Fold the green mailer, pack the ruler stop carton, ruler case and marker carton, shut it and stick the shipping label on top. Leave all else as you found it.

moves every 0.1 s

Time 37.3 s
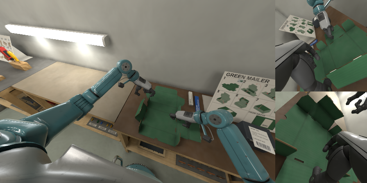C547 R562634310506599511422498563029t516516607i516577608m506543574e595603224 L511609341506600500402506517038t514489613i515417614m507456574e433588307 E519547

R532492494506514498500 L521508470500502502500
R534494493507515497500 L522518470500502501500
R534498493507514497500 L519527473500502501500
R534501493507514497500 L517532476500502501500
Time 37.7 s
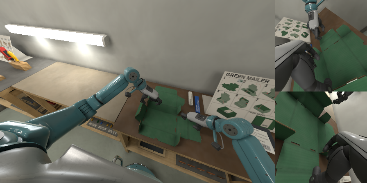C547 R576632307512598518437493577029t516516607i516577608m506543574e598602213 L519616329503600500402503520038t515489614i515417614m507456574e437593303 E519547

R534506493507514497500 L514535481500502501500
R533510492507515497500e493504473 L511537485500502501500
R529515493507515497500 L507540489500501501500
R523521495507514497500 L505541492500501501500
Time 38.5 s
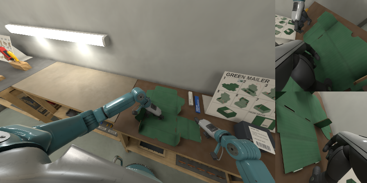C547 R595642303526593527466483592029t516516607i516577608m506543574e590606197 L524643321500600500403500523038t515489614i515417614m507456574e440601295 E519547

L500513499
L500511499
L500509500
L500512500
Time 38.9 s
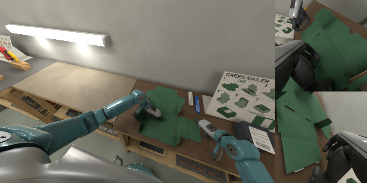C547 R595642303526593527466482592029t516516607i516577608m506543574e590606198 L525646321500600500403500523038t515489613i515417614m507456574e441601294 E519547

L500513500
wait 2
Lt499499501
hold
R501501502 Li500499501
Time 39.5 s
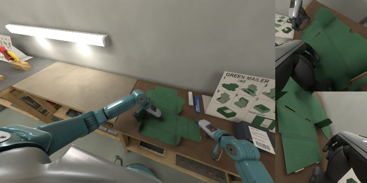C547 R595642304526593527466482592029t516516607i516577608m506543574e590606198 L525646321500600501403500523038t516490613i515418613m507456574e441601294 E519547

R502501502
Li499499502
Lt498498502
Li499498502
Lt498497502
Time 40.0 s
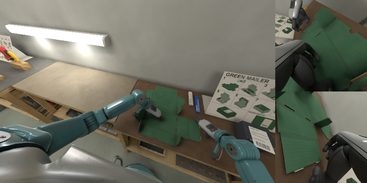C547 R595642304526593527466482592029t516516607i516577608m506543574e590606198 L525646321500600501403500523038t515491613i515418614m507456574e441601294 E519547

R501505502
R501511502
R501513502 Lt498496502i499497502
R501511501
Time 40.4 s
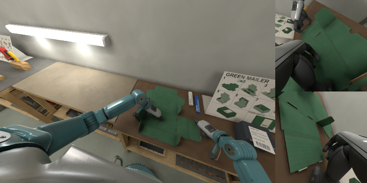C547 R596646304526593527466482592029t516516607i516577608m506543574e590606198 L525646321500600501403500523038t515491613i515418614m507456574e441601294 E519547

R498507502 Li499496502
R495503503 Lt498495502
R493502504
R494502504 Li500495501
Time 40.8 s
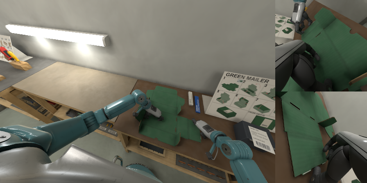C547 R594647305526593527466483592029t515516607i516577608m506543574e588607199 L525646321500600501403500523038t515491613i515419615m507456574e441601294 E519547

R496500503
R497497502t502500500 Lt498495501
R497495502 Lt498494501i500494500
R497493502t503501499 L499514500499501500500
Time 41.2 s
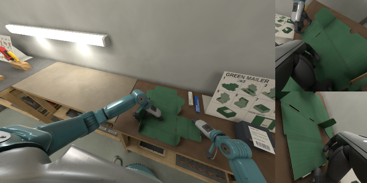C547 R593646305527593527466483592030t514515607i516577608m506543574e588607199 L525646321500600501403500523038t515490613i515418614m507456574e441601294 E519547

R497492502t504501499 Li499494501
R496492502499500501500
R495493503499498502500t505502499
R494493503499497502500
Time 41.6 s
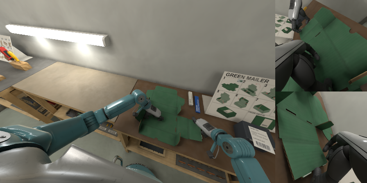C547 R592642305526593527465483592030t514515607i516577608m506543574e589607200 L525646321500600501403500523038t516490613i515417614m507456574e441601295 E519547

R493493503498495503500t506502499
R492493503497494503500 Lt497494502
R491493503496494504500
R491493504496493504500t506501499
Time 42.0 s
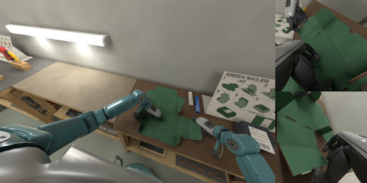C547 R590639306520595525458486589029t515516607i516577608m506543574e594604202 L525646321500600501403500523038t515490613i515417614m507456574e441601295 E519547

R490494503496492504500 Lt497493501
R489495503496492504500
R488496503495492505500 Li499494502
R487497503495491505500
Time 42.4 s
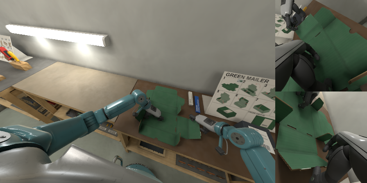C547 R587635306513597521448488585029t516517607i516577608m506543574e599602207 L525646321500600501403500523038t515490613i515417614m507456574e441601295 E519547

R486498503494491505500t505500499 Li500494502
R485500503494490505500 L500513500t497493501
R485500504494490504500
R486498505494490504500
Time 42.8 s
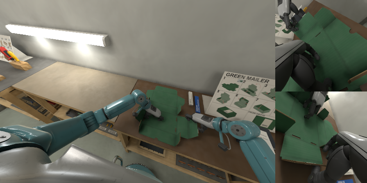C547 R581634307505599514437492577028t520517606i516577608m506543574e601600214 L525646321500600501403500523037t515489613i515417614m507456574e441601294 E519547

R486498507494490503500t501499500 Lt498493501i500495502
R487501509494491503500t500499500
R488504511494492503500t499498500
R487506511494492502500t498499500 Li499494502
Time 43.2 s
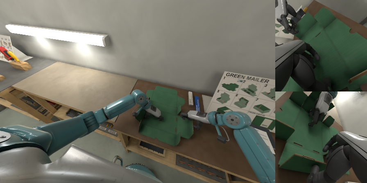C547 R575634310499600506427495568029t520516607i516577608m506543574e601599223 L525646321501600501403500523036t514487613i516417614m507456574e441601294 E519547

R488507509498494504500t497499499 Lt499495501
R490507508504498507500t497500499 Lt499496501
R492509506507500509500t497501499e489510492
R491511505507501509500 Lt500497501
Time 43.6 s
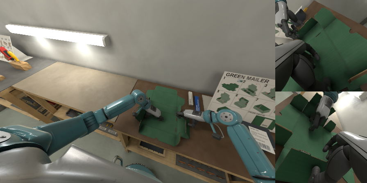C547 R569637313490599509424487564030t517516607i516577608m506543574e597601226 L525646321501600501403501524035t514486613i515418614m507456574e441601294 E519547

R492513504507500508500t498500499
R493514504506500507500 Lt501498501
R495514503t499500499
R497514502
